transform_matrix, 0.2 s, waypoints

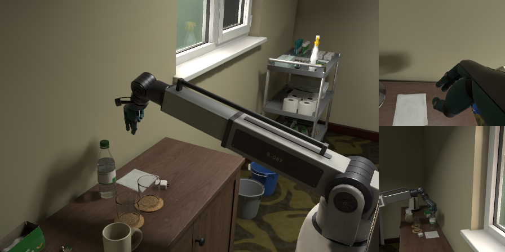R 820 -87 224, -1 0 -100, 81 -59 0, 21, tips 15 29 122, 24 66 123, 6 66 123, -9 31 79, -18 32 70. Camera 32 942 806, 43 -81 -40, -88 -48 3
matrix: 0.586 0.810 -0.006 0.820 0.810 -0.586 -0.002 -0.087 -0.005 -0.003 -1.000 0.224; gripper: 0.021; thumb: 0.015 0.029 0.122; index: 0.024 0.066 0.123; middle: 0.006 0.066 0.123; ring: -0.009 0.031 0.079; little: -0.018 0.032 0.070

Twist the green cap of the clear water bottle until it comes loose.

matrix: 0.332 0.943 -0.005 0.820 0.943 -0.332 -0.002 -0.088 -0.003 -0.005 -1.000 0.225; gripper: 0.022; ring: -0.008 0.031 0.078; little: -0.018 0.033 0.071
